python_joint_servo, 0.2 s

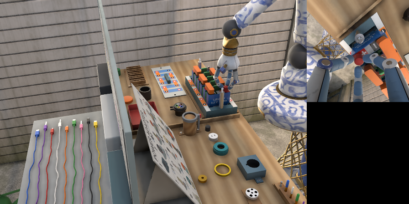R joints -6 2 -12 131 0 47 60, 371 -31 131, 1 0 -100, 40 -92 1, 23, tips 0 -19 145, 18 10 146, -16 10 146. Torso joints 531. Base. Camera 858 1106 838, -12 -83 -54, -98 17 -5
arm.servo_j([-0.104, 0.042, -0.206, 2.283, 0.008, 0.812, 1.051])
arm.gripper.move(0.023)
arm.move_thumb(0.000, -0.019, 0.145)
arm.move_index(0.018, 0.010, 0.146)
arm.move_middle(-0.016, 0.010, 0.146)
torso.move(0.531)
base.move(0.000, 0.000, 0.000)

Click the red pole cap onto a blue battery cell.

arm.servo_j([-0.128, 0.008, -0.186, 2.194, -0.003, 0.934, 1.181])
arm.gripper.move(0.031)
arm.move_thumb(0.000, -0.022, 0.146)
arm.move_index(0.022, 0.013, 0.146)
arm.move_middle(-0.020, 0.012, 0.146)
